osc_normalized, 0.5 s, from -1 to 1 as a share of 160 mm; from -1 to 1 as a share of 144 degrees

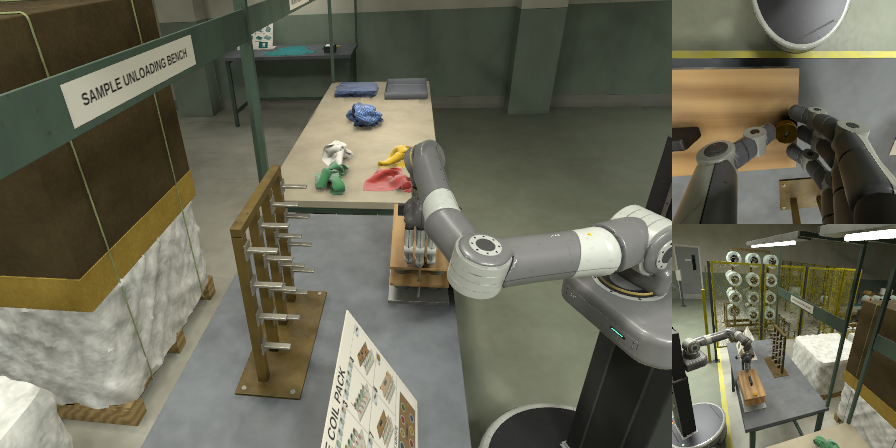R 381 -368 157, 4 7 -100, 48 87 8, 26, tips 0 -23 175, 30 14 176, 0 27 179, -30 15 176. Base. Camera 895 624 902, -23 -84 -50, -95 29 -5

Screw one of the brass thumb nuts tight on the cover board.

[0.014, 0.027, 0.015, -0.025, 0.012, 0.008, 0.62, 0.000, -0.054, 0.011, 0.000, 0.012, 0.000, 0.000, 0.119, 0.036, 0.000, 0.014, 0.001, 0.000, 0.000, 0.000]
